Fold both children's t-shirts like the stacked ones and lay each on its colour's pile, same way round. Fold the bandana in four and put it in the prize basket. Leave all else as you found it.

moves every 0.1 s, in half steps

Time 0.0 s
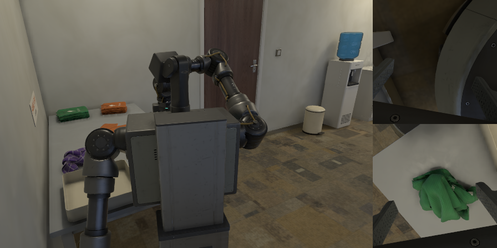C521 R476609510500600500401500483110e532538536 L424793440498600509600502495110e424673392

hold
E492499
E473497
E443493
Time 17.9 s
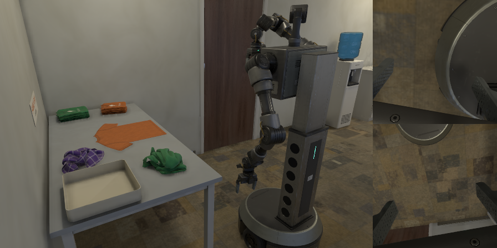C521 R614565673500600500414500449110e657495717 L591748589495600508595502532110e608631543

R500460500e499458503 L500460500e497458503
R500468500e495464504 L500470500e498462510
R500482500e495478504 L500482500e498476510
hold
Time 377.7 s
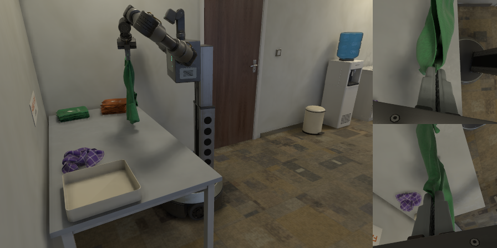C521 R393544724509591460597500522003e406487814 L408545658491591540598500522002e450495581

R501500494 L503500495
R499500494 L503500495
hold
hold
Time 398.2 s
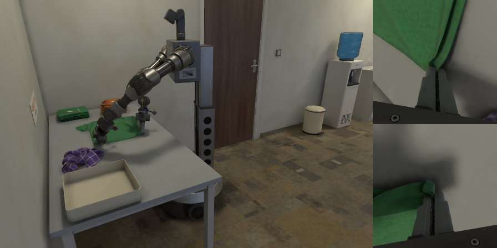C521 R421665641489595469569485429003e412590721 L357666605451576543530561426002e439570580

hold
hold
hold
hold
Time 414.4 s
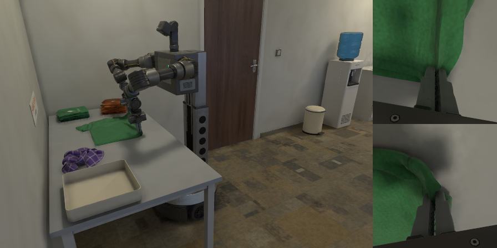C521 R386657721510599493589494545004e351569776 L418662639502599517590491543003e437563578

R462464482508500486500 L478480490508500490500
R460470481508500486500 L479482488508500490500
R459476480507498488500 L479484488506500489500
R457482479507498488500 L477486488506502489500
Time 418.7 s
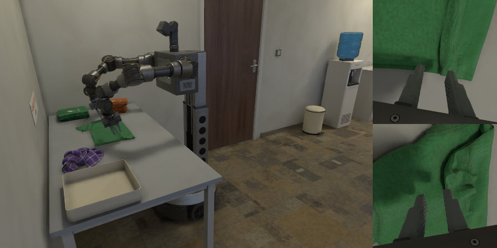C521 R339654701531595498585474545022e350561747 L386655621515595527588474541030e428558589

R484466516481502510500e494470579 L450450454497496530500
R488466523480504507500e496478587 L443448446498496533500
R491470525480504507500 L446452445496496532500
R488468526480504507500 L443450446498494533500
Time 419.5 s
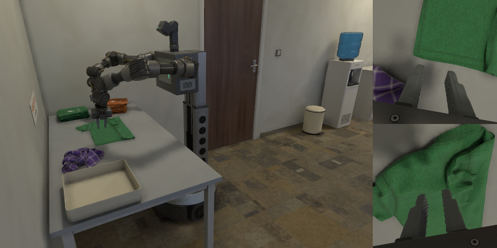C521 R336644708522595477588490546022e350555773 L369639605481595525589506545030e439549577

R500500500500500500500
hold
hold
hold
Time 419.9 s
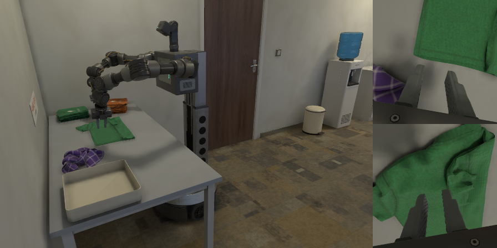C521 R336644708522595477588491546022e350555773 L368639605481595525589506545030e439549577

R517510498502500505479
R534518496500502512500
R546522495501502514500
R547518498500502516500
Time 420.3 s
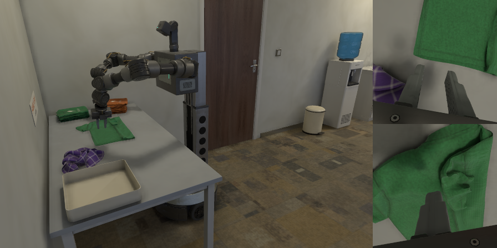C521 R341647707516596478589496545000e351557776 L368640605481595525589506545030e439549577

R548520496501502514500
R546522495500502513500
R546522495501502514500
R545520497501502514500
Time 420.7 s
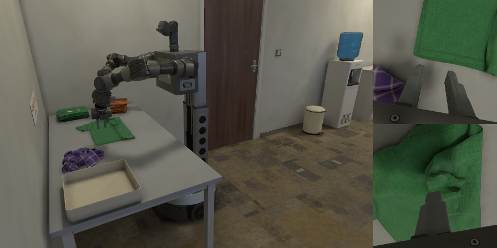C521 R351652706504598479590505544000e351559778 L368640605481595525589506545030e439549577

R547520498501502514500e498508487
R548522496501502514500
R546520495500502516500
R544522494500500516500 L500500500
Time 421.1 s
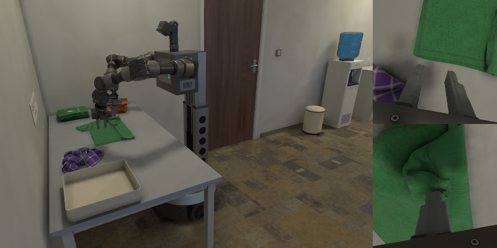C521 R360656706494598479589515542000e351562774 L368640605481595525589506545030e439549577

R541528495499502518500
R539534496501502519500
R539538496499502522500
R535536494500502521500
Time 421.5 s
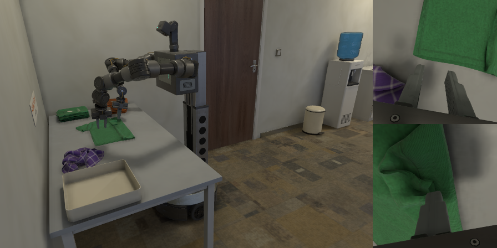C521 R368662705480596479587527541000e350567766 L368640605481595525589506545030e439549577

R522532494500502513500
R502524492499500506500
R482514490
R469504485
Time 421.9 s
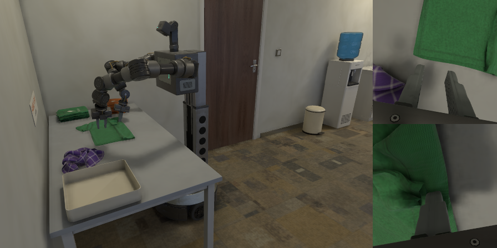C521 R367667703476595479586531541000e350573762 L368640605481595525589506545030e439549577

R461500479e498488499
R461498479
R462496477501500498500
R465494481502500496500
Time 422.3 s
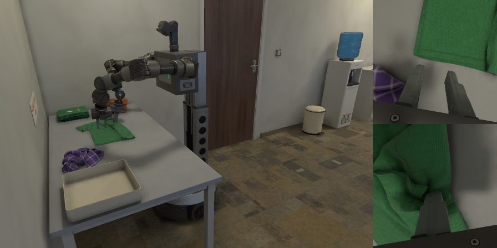C521 R360666699477595480586529541000e350571761 L368640605481595525589506545030e439549577

R467492482502500496500
R467492482503500495500
R467490482504500493500
R467488482506500489500
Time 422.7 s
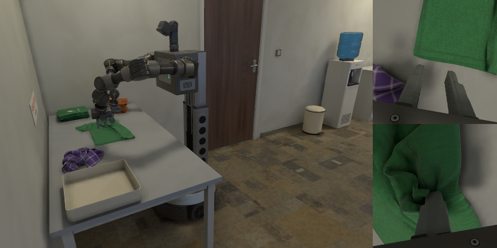C521 R353665695481597482587525542000e350569760 L368640605481595525589506545030e439549577

R467488482507500488500
R467490482508500486500
R465498481508500486500
R463502480508500486500
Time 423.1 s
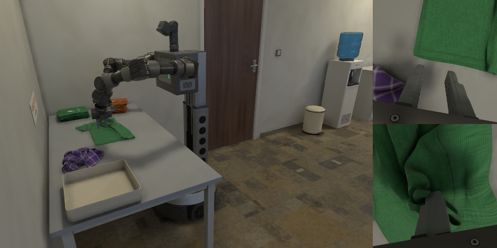C521 R346663692491599487589514543000e350566756 L368640605481595525589506545030e439549577

R462506477507498488500
R462506477507498488500
R463506480506500489500
R464504483506500489500
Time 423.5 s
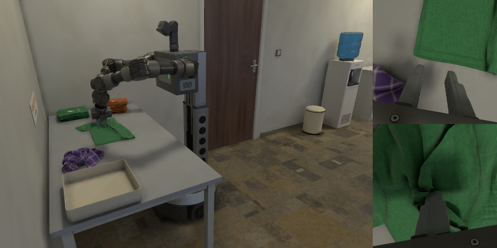C521 R340664688498600490590506544000e350567748 L368640605481595525589506545030e439549577

R467504482507500492500
R467500482504500493533
R468488492497500496500
R466474504491500500500e495478518
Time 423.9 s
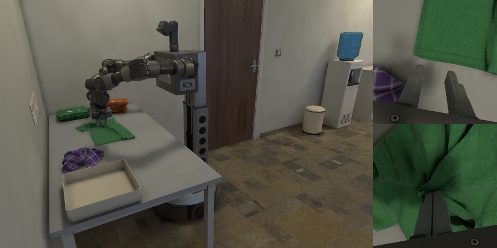C521 R332664685503600492590501544007e351567741 L368640605481595525589506545030e439549577

R465464510487500502500
R466462511486500501500
R467462510486500501500
R466462509486500501500
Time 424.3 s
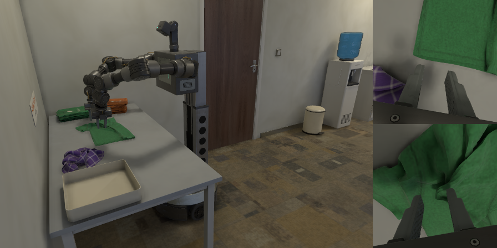C521 R327657687503599484590505544033e350563748 L368640605481595525589506545030e439549577

R466462509487500502500
R466464509486500501500
R466464509485502503500
R467466510487502502500
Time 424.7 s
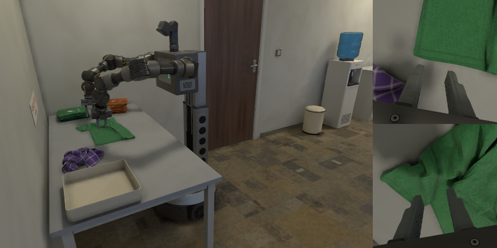C521 R319649689501596473590511543033e349560756 L368640605481595525589506545030e439549577

R480476507492500502500
R492490502
hold
hold
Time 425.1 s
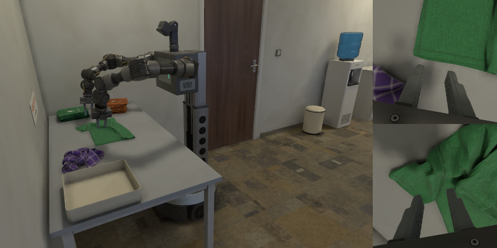C521 R317647690500596471589513543033e349559758 L368640605481595525589506545030e439549577

hold
R515502506503488504527
R527506513505474507500
R534506516507466508500
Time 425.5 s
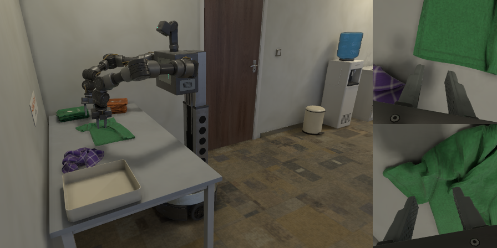C521 R320648691500596473584515552057e349558759 L368640605481595525589506545030e439549577

R534506516507464508500
R534506516507464508500
R534508516506464510500
R536508517507464508500
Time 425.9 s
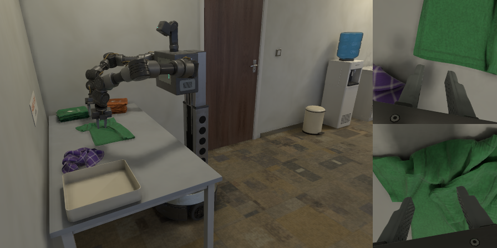C521 R326649694500597477570516569060e349557761 L368640605481595525589506545030e439549577

R537508516507464508500e501484503
R535506515507464508500
R537506516507464508500
R536508517508464507500
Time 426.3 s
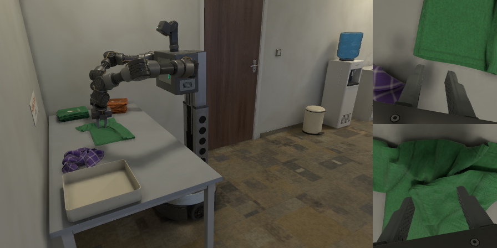C521 R334651697500598482547516587060e349554762 L368640605481595525589506545030e439549577

R534506516506464506500
R533506516506464506500
R534506516507464504500
R536508517509464505500
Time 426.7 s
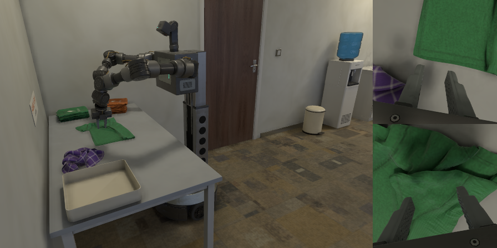C521 R341652700500599486524513596060e350553762 L368640605481595525589506545030e439549577

R534508516507464504500
R535508515507462504500
R535506515507464504500
R535506515507464504500e500488491
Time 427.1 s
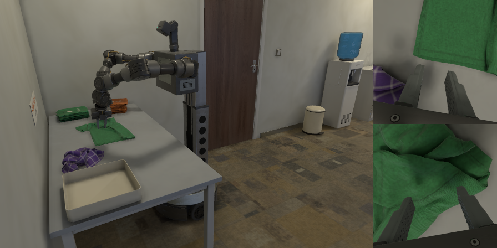C521 R348654703500600491499509600060e350552761 L368640605481595525589506545030e439549577

R534508516507464504506e500490491
R528516515506464501500
R521524512506466501500e499518490
R518530510506466501500e499534490
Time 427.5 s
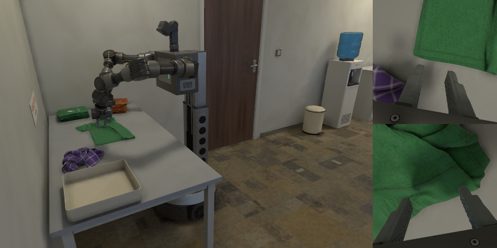C521 R352656706500600495478505597066e350552759 L369640605481595525589506545030e439549577

R516530509506466501500
R518530510506466501500
R516528509505468498500
R513520505503480499500
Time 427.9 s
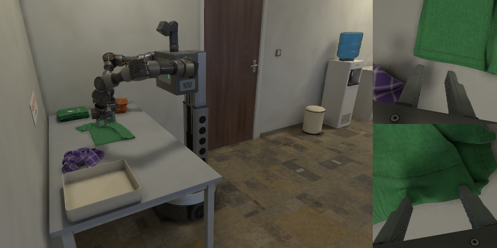C521 R356662707501600499456501590066e349557757 L368640605481595525589506545030e439549577

R504508502
hold
R500498500500500500500
R500498500
R504508502
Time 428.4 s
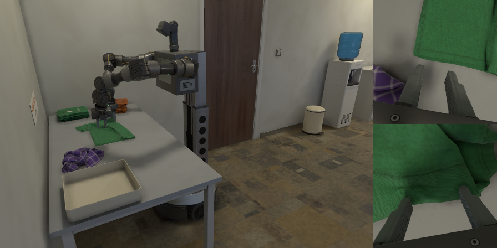C521 R356663708501600500452501588066e349557757 L368640605481595525589506545030e439550577

R510526508502500501500
R513532509
hold
hold
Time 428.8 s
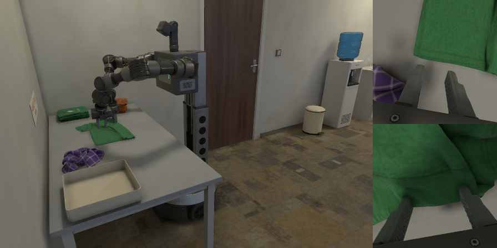C521 R358668709500600500452500588066e349561756 L368640605481595525589506545030e439550577

R502500501
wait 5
R500502500
hold
hold
hold
R505502503
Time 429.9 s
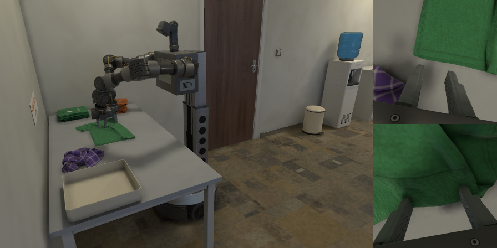C521 R358668709500600500452500588066e349561756 L368640605481595525589506545030e439550577

R516502509
R522502514
R524500515
R524502515
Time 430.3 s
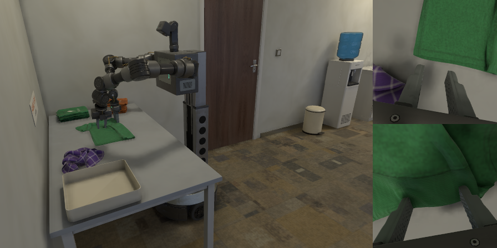C521 R361668711500600500452500588066e349561758 L368640605481595525589506545030e439550577

R526502514
R526502514
R526500514
R519502511
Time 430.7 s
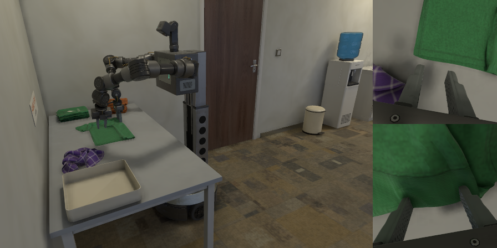C521 R366668713500600500453500588066e349562759 L368640605481595525589506545030e439550577

R511502506
hold
hold
hold
hold
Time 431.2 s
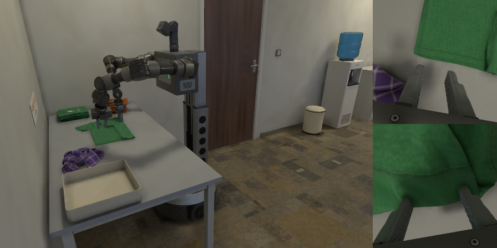C521 R368668714500600500452500588066e349562760 L368640605481595525589506545030e439550577

R500472500500500500490 L493514505499498497500
R495446497499498502490 L485528507
R467446482497496505490 L484532509498500495500
R438466468495496509484 L487526507497500496500
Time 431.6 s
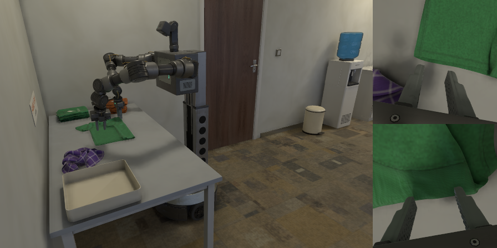C521 R366661713499600500451500587054e349557761 L366644606483596524589504545030e435552580

R417480459493496512500 L488522505495500497500
R414482457492496514500e500484491 L489524503495500497500
R414482457492494514500e501480485 L489524503495500497500
R414482457493494512500 L489524503496500495500
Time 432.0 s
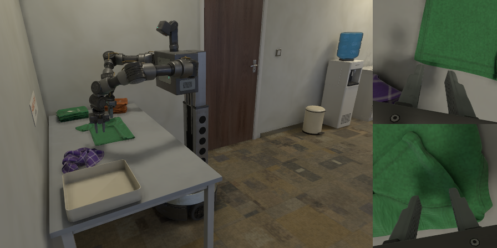C521 R352657706492600496449500586040e349553759 L364648607485596522589504545030e431555585

R416482458493494512500 L488522505
R417480457492496514500 L488520505496500498500
R416482458494496515500 L490522506495500497500
R416486458495494513497 L491524504
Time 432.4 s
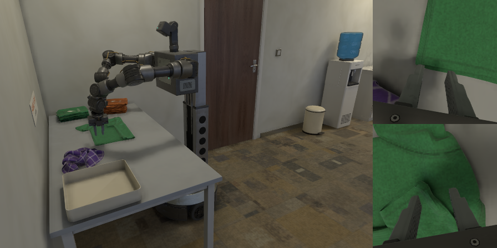C521 R333653697482598490446498584040e350552755 L362653608487597519589503545030e428558589

R415500456497492514500 L488524505496500495500
R414518453500492513500 L489524503
R413528450501490514500 L487524507496500495500
R412532452501490514500e508546436 L488526505496500495500
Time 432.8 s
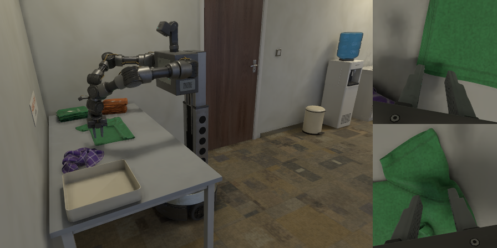C521 R315655688475596489441494581037e350556746 L360657609490598516589501545030e424562595

R415530451501490514500e511550433 L487524507
R422530455502490513500 L490522506496500498500
R447518469501492510500 L494514503496500498500
hold
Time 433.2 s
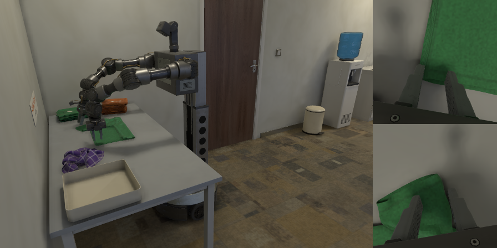C521 R300661680468594488437489577037e353565733 L357662610492599514589501545030e421566602

hold
R502500501
hold
hold
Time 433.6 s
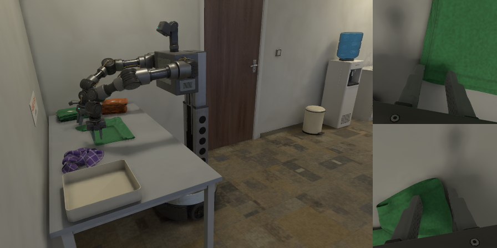C521 R300661680467594488437488577037e353565733 L358662610492599514589501545030e421566602

R502514496496500495495 L500514500
R501528494491498491500 L500526500498500499500
R501538494489498487500 L502534501
R500534491489498487500 L498532499498500499500
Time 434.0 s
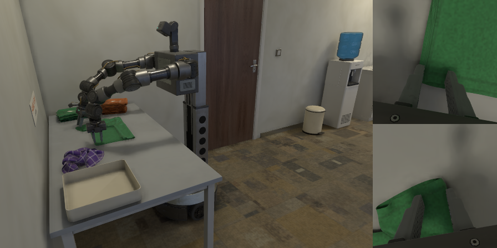C521 R300665679472595483436495576032e353569733 L358666610493599513589501545030e420569604

R501522494491498491500 L500522500
hold
hold
hold
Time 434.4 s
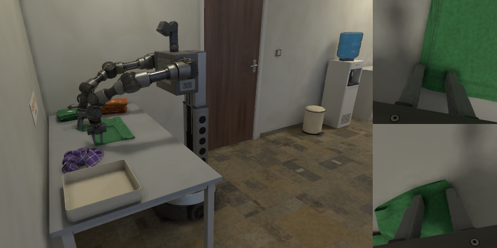C521 R300668678476595479435500576032e353572733 L358668610493599513589501545030e420571605

hold
hold
R500500500 L500500500
R501502498 L500502500
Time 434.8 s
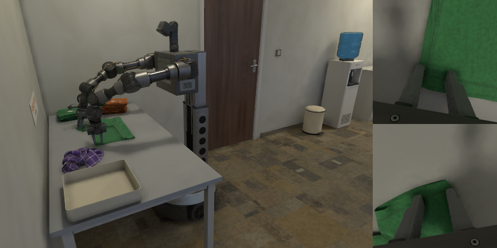C521 R300668678476595479435500576032e353572733 L358668610493599513589501545030e420571605

R499506497 L500504500
R499508497 L500506500
R498508499
hold
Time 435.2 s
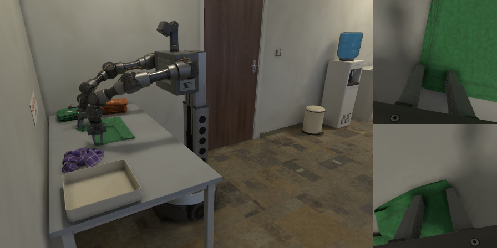C521 R300668678476595479435500576032e354572732 L358669610493599513589501545030e419572606

L499508502
hold
R498510499500500500496 L500508500500502500496
L502508501
R500508500501500498492 L502508501500500500496
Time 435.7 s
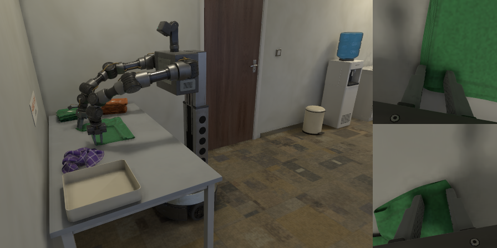C521 R300668678476595479435500576028e354573732 L358669610493599512590501544026e419572606

L502508501
R500510500501500498496 L502508501501500498496
L504508502
R500510500500500500496 L504508502500500500496
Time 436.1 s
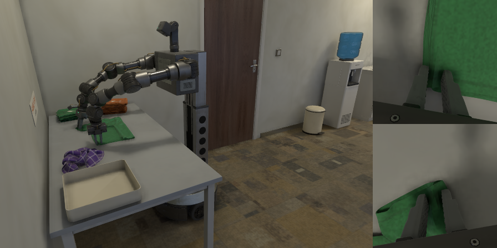C521 R300668678476595479435500576021e354573732 L358669610493599513590500544019e420572605

L504508502
R501508498500500500495 L504508502500500500497
L504508502
R500510500501500498494 L504508502501500498494
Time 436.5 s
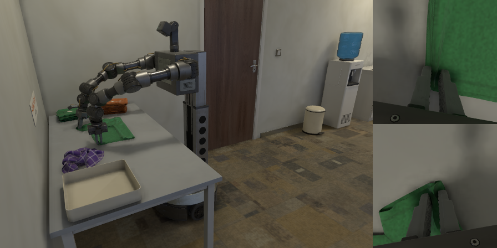C521 R300668677476595479435500576012e354573732 L359669611493599512590501544013e420571604

R500510500501500498494 L505508503501500498494
hold
hold
L502510501
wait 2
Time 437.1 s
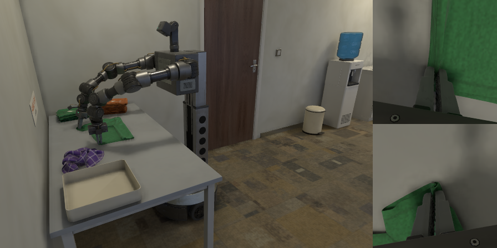C521 R300668677476595479435500576004e354573732 L359669611493599512590501544005e420571604

L502508501
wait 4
R504476502499502502500 L502498501498500504500
R507446504497504505500 L502486501496498507500
R512424507496506507500 L504480500494498511500
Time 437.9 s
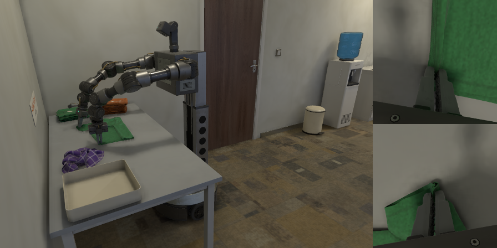C521 R300664677474594479436500577004e353569735 L359668611491599511589503545005e422569601

R524422511496506507500 L507476504494500511500
R531426515494506506500 L509478505494500511500
R536432517494506506500 L509480505494498511500
R543440521494504506500 L510484503494498511500
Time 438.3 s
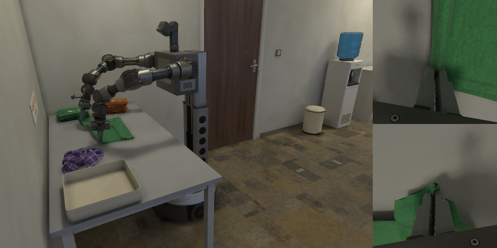C521 R305651680470592477439500579004e350558747 L361664612485599507589510545005e425565594

R549442522494504506500 L511482504494500511500
R556448526494504506500e499456552 L513482505494500511500
R562454529494506506500e501462548 L516484509494500511500
R565462531494506506500 L517488507494498511500
